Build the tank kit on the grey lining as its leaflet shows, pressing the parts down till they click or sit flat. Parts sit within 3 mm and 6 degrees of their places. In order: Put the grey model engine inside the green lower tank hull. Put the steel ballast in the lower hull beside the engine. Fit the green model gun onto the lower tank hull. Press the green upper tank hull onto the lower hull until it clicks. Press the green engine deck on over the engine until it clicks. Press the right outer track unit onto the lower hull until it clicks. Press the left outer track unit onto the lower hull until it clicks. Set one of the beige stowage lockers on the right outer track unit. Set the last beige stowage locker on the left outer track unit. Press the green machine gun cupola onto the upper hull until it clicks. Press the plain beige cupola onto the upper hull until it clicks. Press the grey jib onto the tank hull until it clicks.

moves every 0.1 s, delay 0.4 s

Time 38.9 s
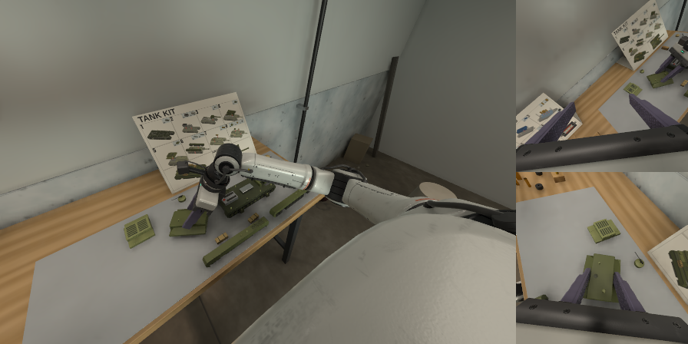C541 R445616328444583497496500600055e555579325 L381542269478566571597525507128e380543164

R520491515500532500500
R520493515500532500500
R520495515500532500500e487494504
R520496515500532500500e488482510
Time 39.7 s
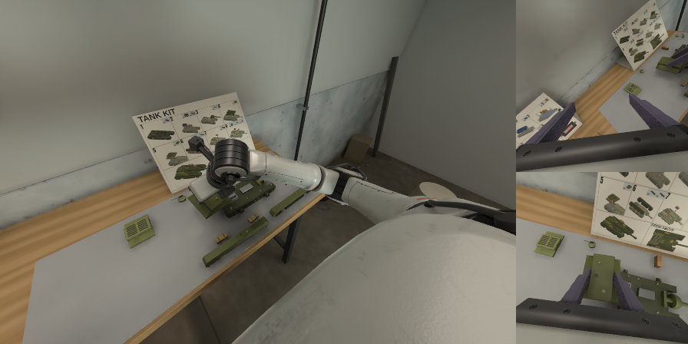C541 R462603341465583544578500562055e553576327 L381542269478566571597525507128e380543164

R521501515500533500500e485476508
R521501515500533500500e486476507
R521502514500532500500e487475506
R520503514499532500500e489475505
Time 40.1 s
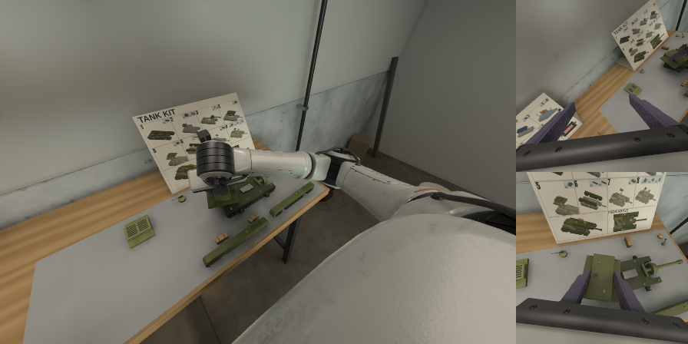C541 R471602347490583555598501517055e547565332 L381542269478566571597525507128e380543164

R520504515500532500500e490476504
R520506514500531500500e490482502
R518507512500529501500e493488501
R516508510500525501500e494493500
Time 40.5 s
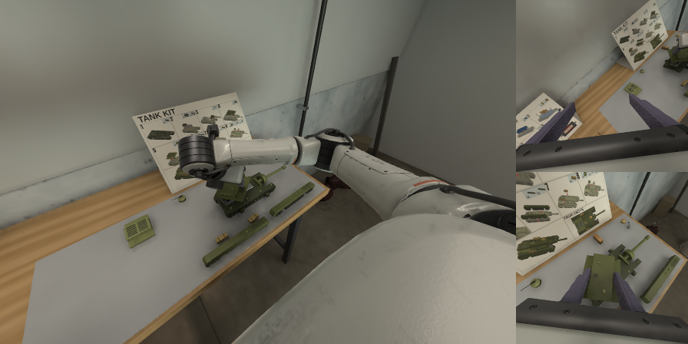C541 R481603354518583553595500468055e541554335 L381542269478566571597525507128e380543164

R511509507500516500500e497496500
R505507504500508500500e497498500
R502504501500503500500e499499500
R500501500
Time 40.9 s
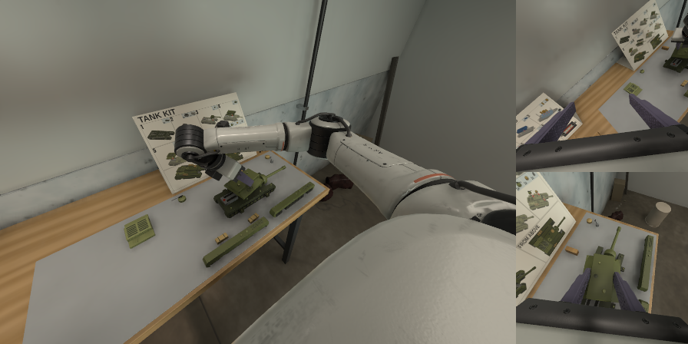C541 R489606359539583540571500429055e537549335 L381542269478566571597525507128e380543164

hold
hold
hold
hold
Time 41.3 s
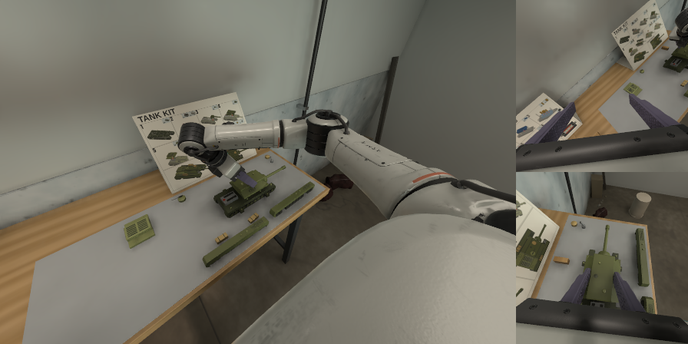C542 R491608361544583534562500421055e537548335 L381542269478566571597525507128e380543164

hold
R501502501
R503504502e502497501
R503505502e502495501
R501504501e500494501
R499505500e499495500 Le500499500
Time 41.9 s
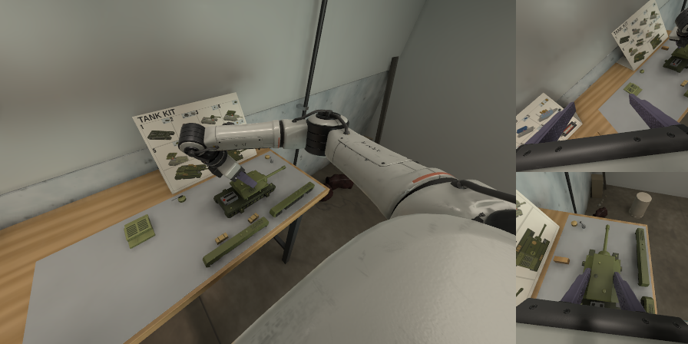C541 R491609361544583535562500422055e537548335 L381542269478566571597525507128e380543164

R499505500e498496500
R500505500e499496500
R501505500e500498500
R500504500e498497500
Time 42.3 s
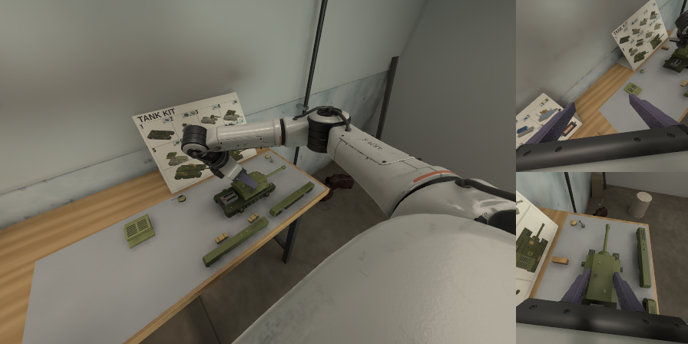C541 R492611362544583535562500421055e537546335 L381541269478567571597525507128e380543164

R500505500e498497500
Re498498500
hold
hold
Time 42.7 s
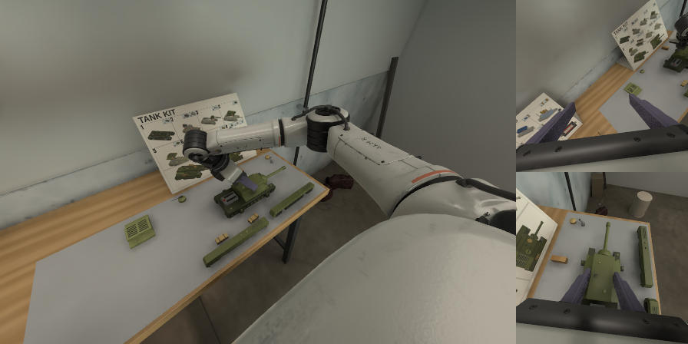C541 R492614362544583535562500422055e537545335 L381542269478566571597525507128e380543163

hold
R501507500
R502512499
R502516499
R503519499
R503519499498500501500
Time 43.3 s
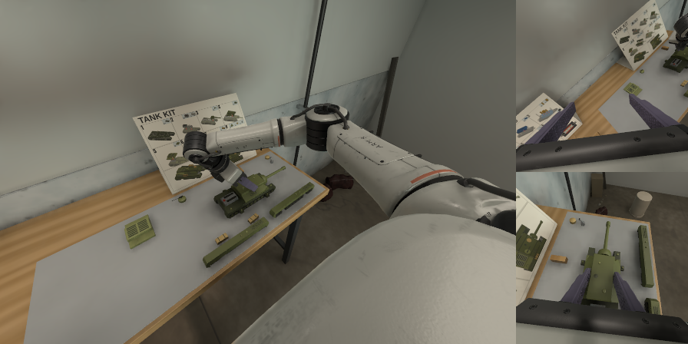C541 R492614362544583535562500421055e536544336 L381542269478566571597525507128e380543163

R503519499
hold
hold
R503521499
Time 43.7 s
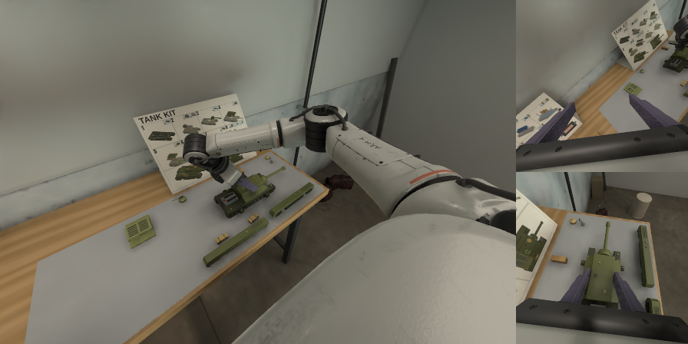C541 R492615362544582536562501421055e536545336 L381542269478566572597525507128e380543164

R504524499
R504525499
R504527499
hold
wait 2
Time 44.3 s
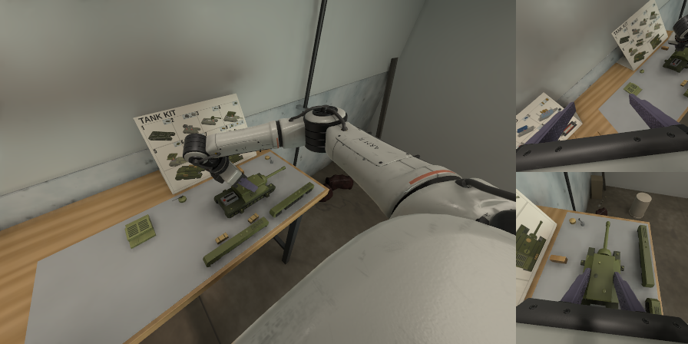C541 R492615363545582536562501421055e536545336 L381542269478566572597525507128e380543164

R502514499499500501500
R500503500500500500510e501493501
R500500500500500500506e499492501 Le499503504
hold
hold
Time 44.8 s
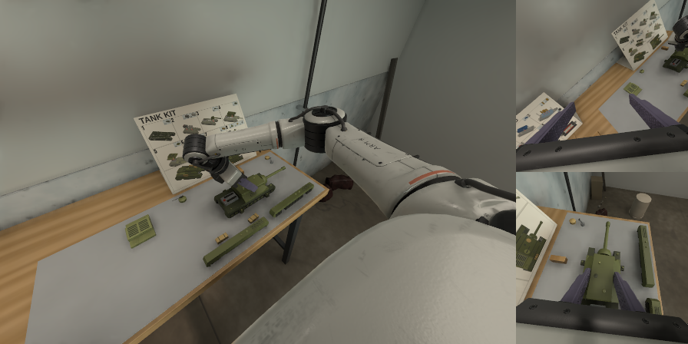C541 R492615363545582536562501421055e535545336 L381542269478566572597525507128e380543164

hold
hold
hold
hold
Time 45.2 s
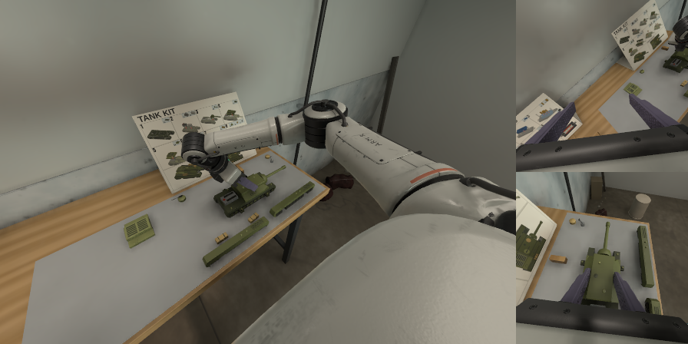C541 R492614362545582536561500421065e535542335 L381541269478566571597525507128e380543164

R499495499
R496488497500499500500e497486500
R488479493500494500500e492475498
R481473490500487500500e490468497
R476475488500479499500 Le500499499
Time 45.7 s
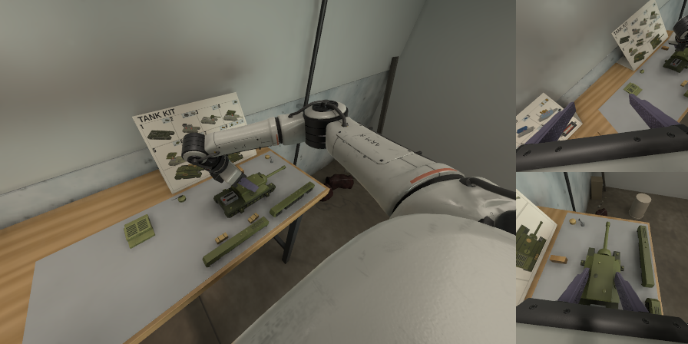C541 R492614361545582536562501421061e535542335 L381541269478566571597525507128e380543164

R473481487500473499500
R472487487500470500500
R471490488500470500500
R471492488500470500500
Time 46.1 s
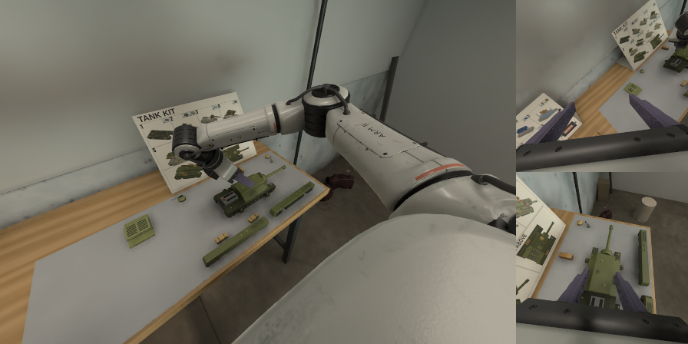C541 R486603358540582542572501431061e532530334 L381541269478566571597525507128e380543164

R471494488500469500500
R472495488500469500500
R472497488500469500500e508493501
R472498488500469500500e511494502
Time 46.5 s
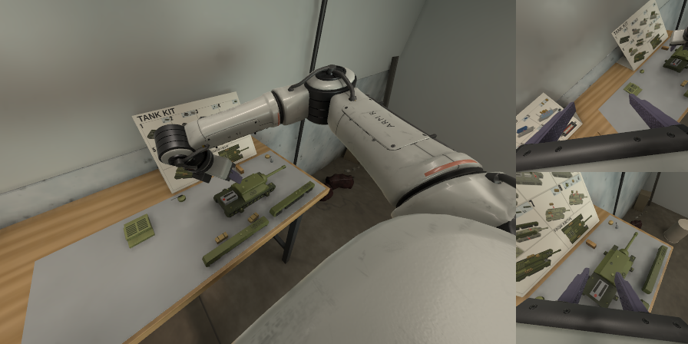C541 R473598352518581556595500469061e532526334 L381541269478566571597525507128e380543164

R472498488500469500500e512497502
R472499488500468500500e516500503
R472500489500468501500e514501502
R472501488500469501500
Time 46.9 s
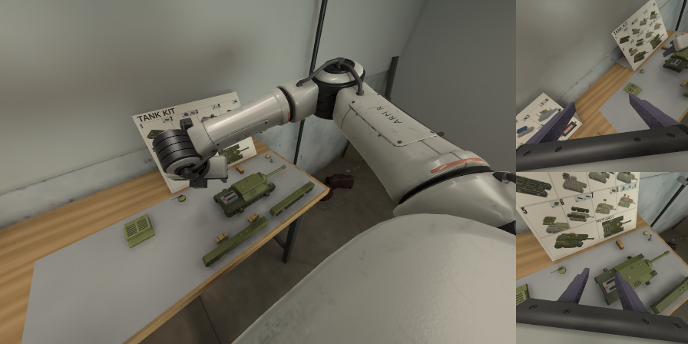C541 R461596347490581558599500516061e536524334 L381542269478566571597525507128e380542163

R472502488500468500500
R472502488500468500500
R472503489500469500500
R472504488500468501500
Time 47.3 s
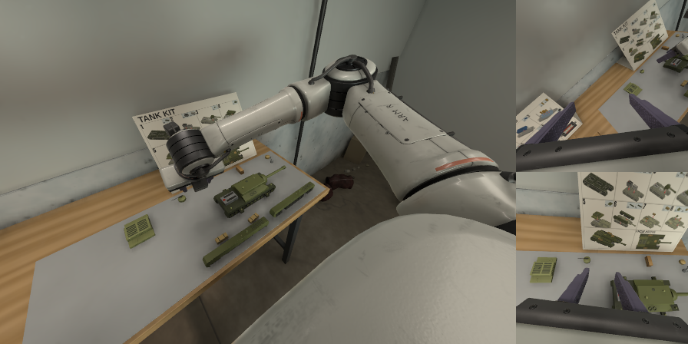C541 R449596342464581547580500560061e542524335 L381542269478566571597525507128e380543163

R472505488500468501500
R473505488500468500500
R472506487500468500500
R471507488500468501500
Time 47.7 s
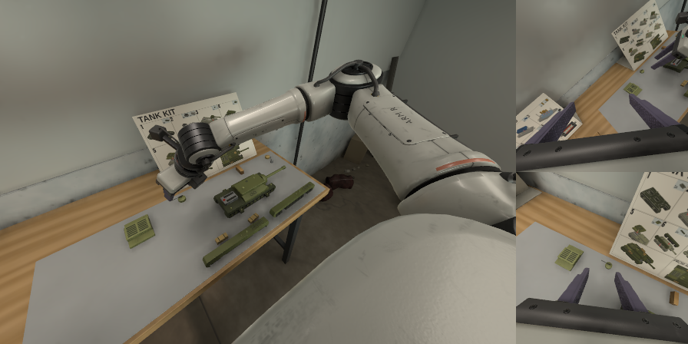C541 R436597337447581526543500590061e543527336 L381542269478566571597525507128e380543163

R472509488500469501500
R472512487501469500500
R472514487501470501500
R474517488500473501500
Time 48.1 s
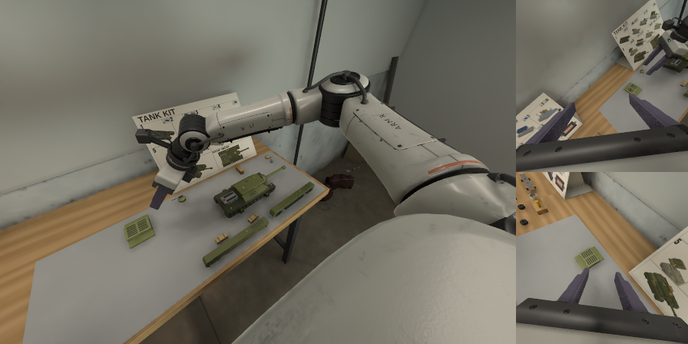C541 R424599332441581498497500600061e536533336 L381542269478566571597525507128e380543163

R478519490500478501500
R485517492501487501500
R492512497501495501500
R497506501
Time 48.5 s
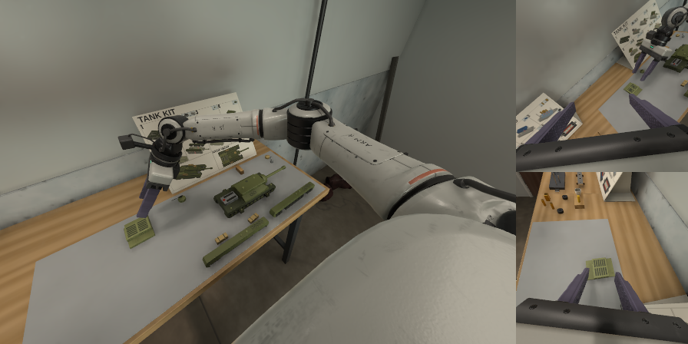C541 R411605326447580471453501588061e517545329 L381542269478567571597525507128e380543163

R500503501501500500500
hold
hold
hold
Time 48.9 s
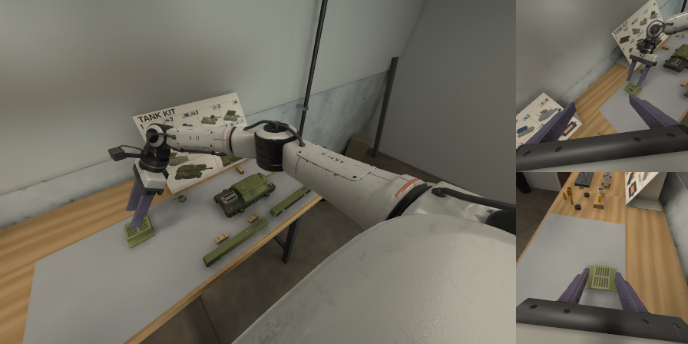C541 R406611323452579462438500579061e508549323 L381542269478566571597525507128e380543163

hold
hold
R499502500
R498506499
R496513497
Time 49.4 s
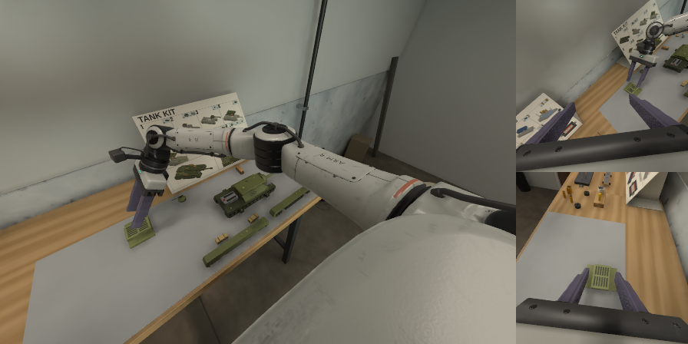C541 R406611323453580463438500579061e508549323 L381542269478566571597525507128e380543163

R495518497
R494520497
R495519497
R496514498
R498508499
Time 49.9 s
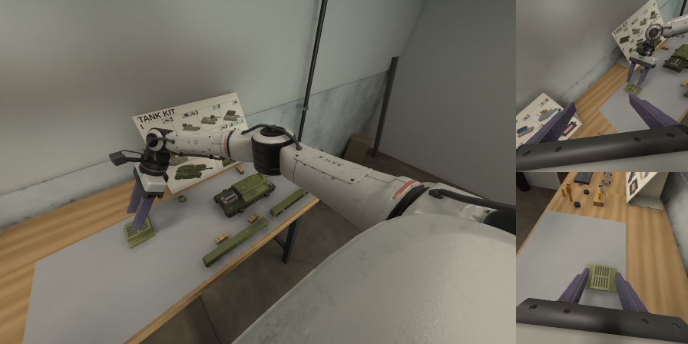C541 R405615322453580463438500579061e506552321 L381542269478566571597525507128e380543163

R499503499
hold
R500500500500500500485
hold
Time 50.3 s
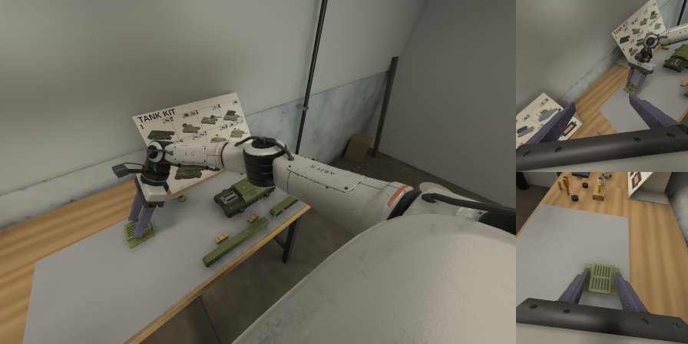C541 R403622321453580463438500579061e503555318 L381542269478566571597525507128e380543163

hold
hold
hold
hold
R500495500
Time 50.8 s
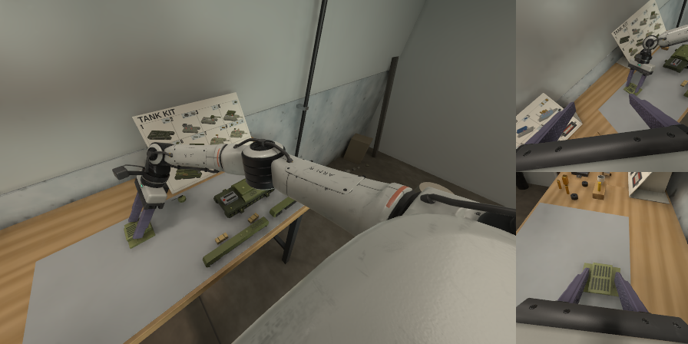C541 R403623321452580463438500579049e503555318 L381542269478566571597525507128e380543163

R501488501
R508476504
R517468506
R530467511
R540471514
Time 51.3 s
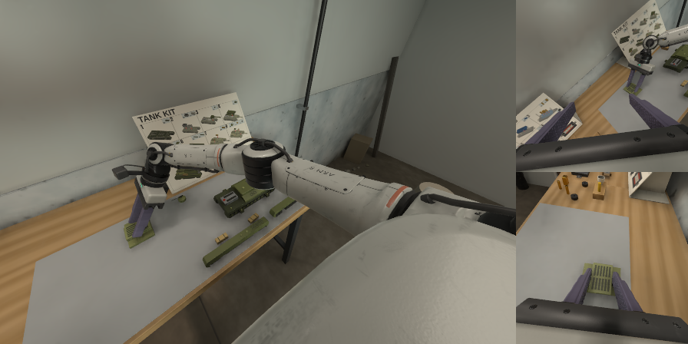C541 R403621321452580463438500579049e504554319 L381542269478566571597525507128e380543163

R547478516
R550485517e550490519
R552491518e548491515
R552495519e547496510
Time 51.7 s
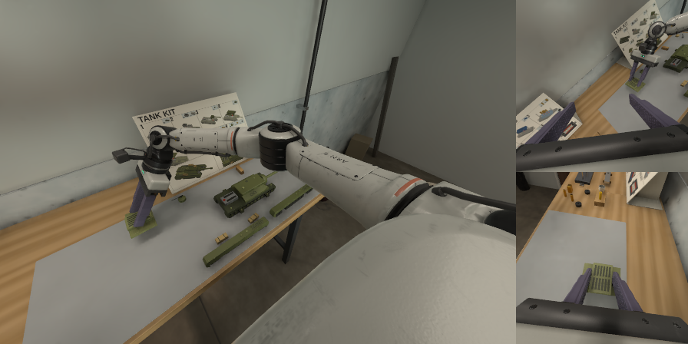C541 R412608325452580464439499579049e519547330 L381542269478566571597525507128e380543163

R552499519
R553502519
R552506518
R551508518
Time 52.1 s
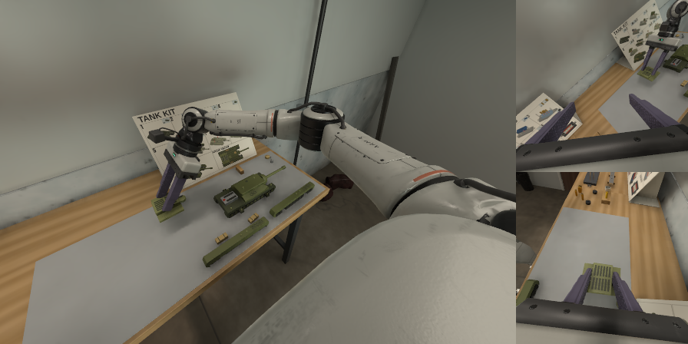C541 R431602331452580464439499579049e536543335 L381541269478566571597525507128e380543163

R545512516
R538514514
R524513509
R511511504
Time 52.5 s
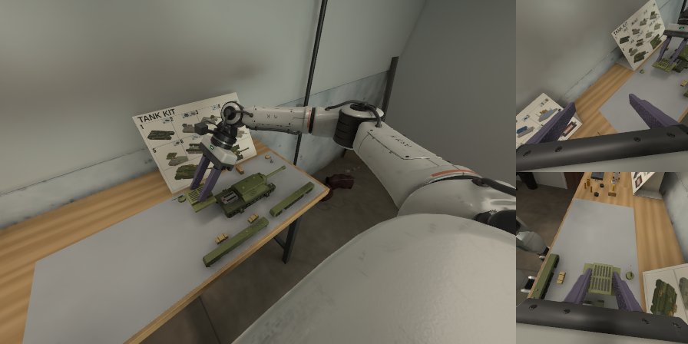C541 R457604340452580463438499579049e561545336 L381542269478566571597525507128e380543163

hold
R501502501
hold
R500500500
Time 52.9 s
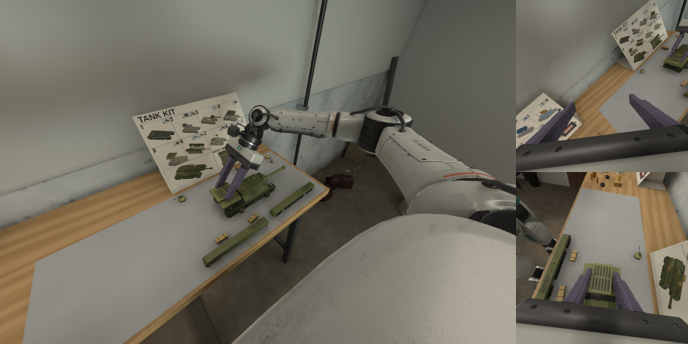C541 R471609345452579463438500579049e569547335 L381542269478566571597525507128e380543163

hold
hold
hold
R502502501
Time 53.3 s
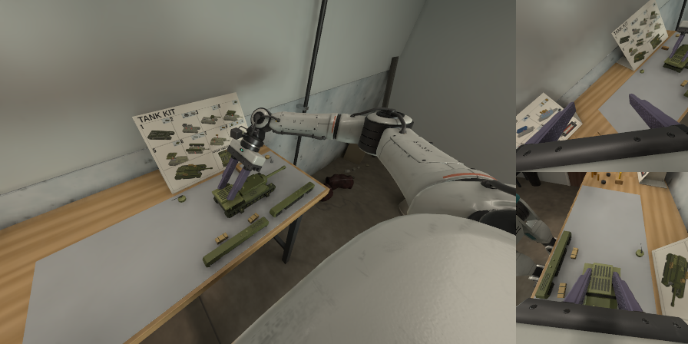C541 R471610346452580463438500579049e569547335 L381542269478566571597525507128e380543163

R504504503
R504504502500501500500
R501504501
R500504500
R500505500
R500505500
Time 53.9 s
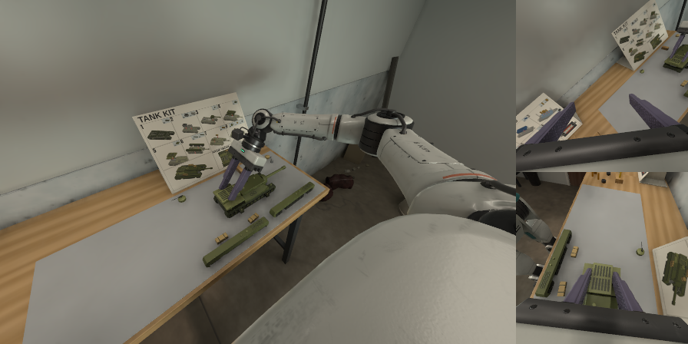C541 R473611346452580463439500579049e570548334 L381542269478566571597525507128e380543163

R500505500
R500505500
R500506500
hold
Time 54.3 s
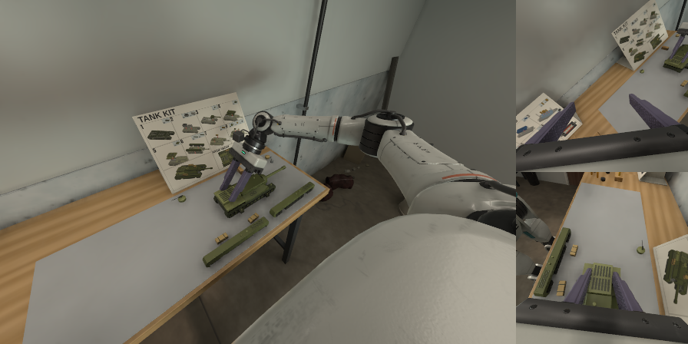C541 R473613346452580463439500579049e569548334 L381542269478566571597525507128e380543163

R500502500
hold
hold
R501507500
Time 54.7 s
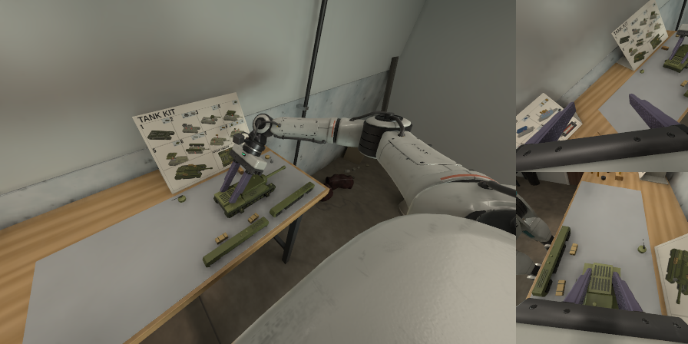C541 R473614347452580463439500579049e569549334 L381542269478566571597525507128e380543163

R502512500
R504516500500500499500
R505519501
R505519500
R504516500
hold
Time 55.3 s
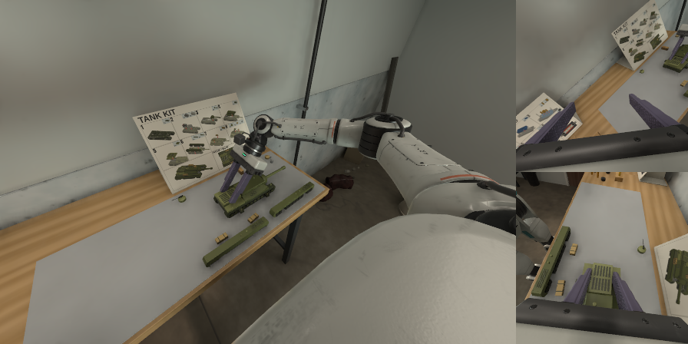C541 R473615347451579463439499579050e569550335 L381542269478566571597525507128e380543164

hold
R505519500e499501500
R506522500 Le499503504
R507525501
R507527501
R507527501
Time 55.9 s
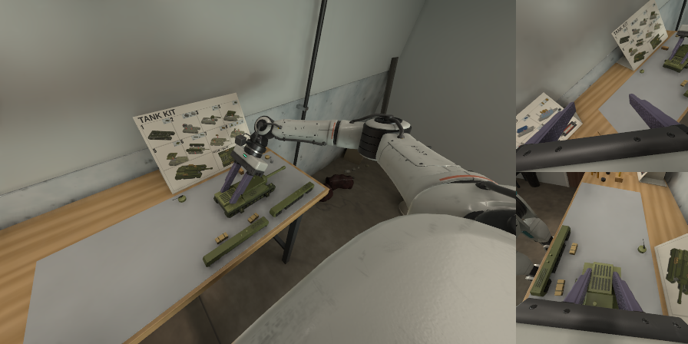C541 R473616347451578463439499579049e569550335 L381542269478566571597525507128e380543164

hold
hold
R504514500501500498500
R501503500500500500510
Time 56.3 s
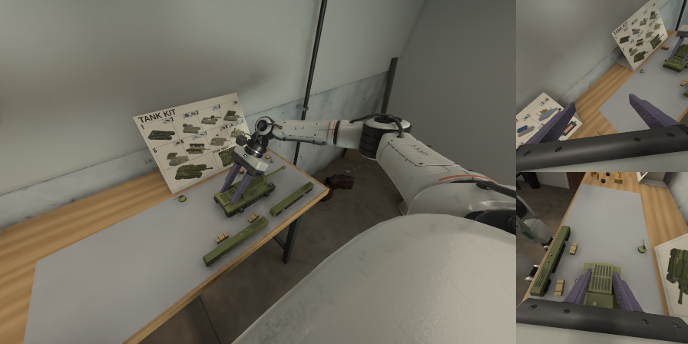C541 R473616348450578462439499579050e569550335 L381542269478566572597525507128e380543165

R500500500500500500506
hold
hold
R500500500
hold
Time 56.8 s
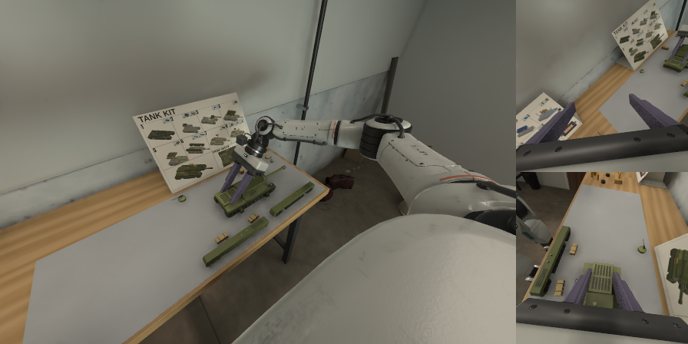C542 R473615346449577461439500579049e570550334 L381541269478566571597525507128e380543164

hold
hold
R501495501
R504488502500501500500
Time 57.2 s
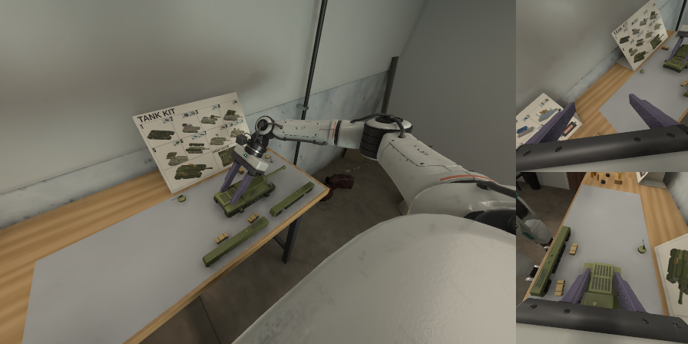C541 R473615346450577461439499579055e570550334 L381541269478566571597525507128e380543164

R511478505499503497500
R519472507498507494491
R526473508497512490500
R532479507496516486484e519480495
R534484506496519484500e519481494
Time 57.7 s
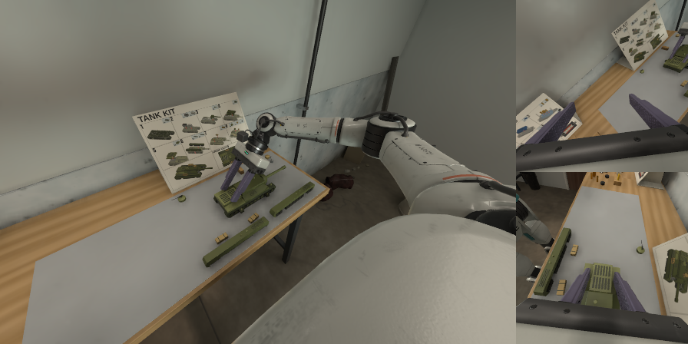C541 R475610348450578462440501580055e572547334 L381541269478566571597525507128e380543164

R534488505496520484490e517485494
R534492505497521484500
R534495504497522484500
R533497504498523485500
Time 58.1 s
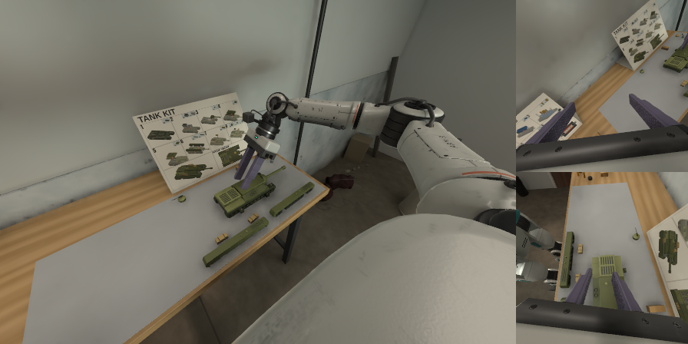C541 R486601350457584468458513590039e578542332 L381542269478567571597525507128e380543164

R533498504499523486500
R533500503500523486500
R533501503501524486500
R532502503501525487500
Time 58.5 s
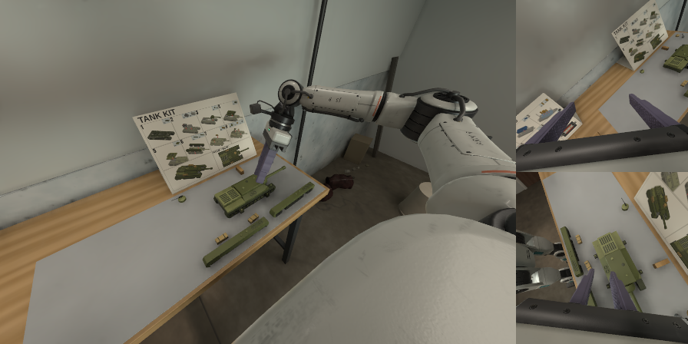C541 R501598352468592476494523597037e586536329 L381542269478566571597525507128e380543163

R533505503502525488500
R532507503503524489500
R531509503504524489500
R528512502504522490500
